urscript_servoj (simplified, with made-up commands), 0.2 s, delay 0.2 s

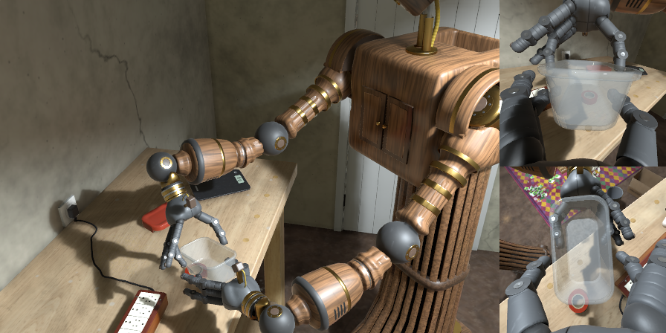R joints 59 -6 40 38 -102 2, 703 -18 176, -13 64 -76, 98 18 -1, 104, tips 0 -62 145, 23 103 129, 0 60 147, -23 102 129. L joints 39 2 45 89 -81 -7, 697 30 140, 18 -98 -6, -98 -18 -3, 69, tips 0 48 145, 23 -78 145, 0 -39 146, -23 -78 145. Torso joints 910. Camera 1009 864 936, -39 -77 -50, -88 48 -4
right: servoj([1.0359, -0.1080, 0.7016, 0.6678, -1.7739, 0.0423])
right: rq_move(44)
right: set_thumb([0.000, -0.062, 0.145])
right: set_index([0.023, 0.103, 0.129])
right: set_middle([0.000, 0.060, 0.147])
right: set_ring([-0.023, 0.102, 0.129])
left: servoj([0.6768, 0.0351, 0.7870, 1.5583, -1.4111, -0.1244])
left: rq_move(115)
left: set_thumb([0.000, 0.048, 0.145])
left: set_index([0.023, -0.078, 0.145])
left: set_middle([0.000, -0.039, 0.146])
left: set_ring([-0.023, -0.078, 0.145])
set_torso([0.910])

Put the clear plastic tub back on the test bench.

right: servoj([1.0272, -0.1057, 0.6857, 0.6650, -1.7513, 0.0314])
right: rq_move(65)
right: set_thumb([0.000, -0.057, 0.145])
right: set_middle([0.000, 0.053, 0.147])
left: servoj([0.6732, 0.0354, 0.7941, 1.5585, -1.4106, -0.1206])
left: rq_move(145)
left: set_thumb([0.000, 0.018, 0.141])
left: set_middle([0.000, 0.002, 0.133])
